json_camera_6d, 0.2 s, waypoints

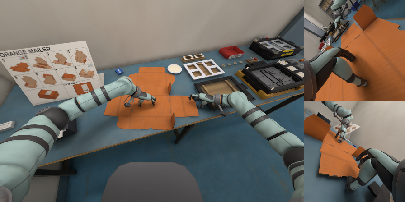R 245 14 635, -49 43 76, -74 -67 -10, 35, tips 11 6 91, 13 70 91, 5 37 63. L -29 22 638, 2 56 83, -98 16 -9, 69, tips 12 4 104, 17 -79 105, 4 -77 104. Base. Head 0 46. Camera 553, 0 -56 -83
{"right": {"position": [0.245, 0.014, 0.635], "rotation": [-0.465, 0.605, -0.646, -0.735, -0.671, -0.098], "gripper": 0.035, "thumb": [0.011, 0.006, 0.091], "index": [0.013, 0.070, 0.091], "middle": [0.005, 0.037, 0.063]}, "left": {"position": [-0.029, 0.022, 0.638], "rotation": [0.178, 0.816, -0.550, -0.984, 0.157, -0.086], "gripper": 0.069, "thumb": [0.012, 0.004, 0.104], "index": [0.017, -0.079, 0.105], "middle": [0.004, -0.077, 0.104]}, "base": [0.000, 0.000, 0.000], "head": [0.002, 0.799]}

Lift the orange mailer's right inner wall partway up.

{"right": {"position": [0.241, 0.015, 0.638], "rotation": [-0.481, 0.610, -0.629, -0.745, -0.663, -0.073], "gripper": 0.033, "thumb": [0.015, 0.008, 0.090], "index": [0.013, 0.069, 0.091], "middle": [0.005, 0.036, 0.062]}, "left": {"position": [-0.032, 0.030, 0.649], "rotation": [0.178, 0.811, -0.558, -0.984, 0.148, -0.098], "gripper": 0.068, "thumb": [0.013, 0.000, 0.105], "index": [0.018, -0.079, 0.106], "middle": [0.004, -0.080, 0.105]}, "base": [0.000, 0.000, 0.000], "head": [0.011, 0.788]}
